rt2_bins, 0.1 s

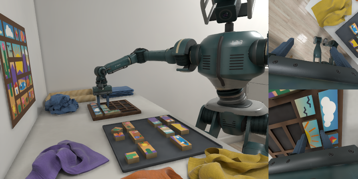R 321 -619 34, 0 0 -100, 87 -49 0, 41. L 394 283 295, 0 0 -100, 0 -100 0, 110. Base. Camera 1042 314 338, -72 -67 -18, -67 74 -6

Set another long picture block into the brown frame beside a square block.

0 128 128 131 128 128 128 137 128 128 128 128 128 128 0 128 128 128
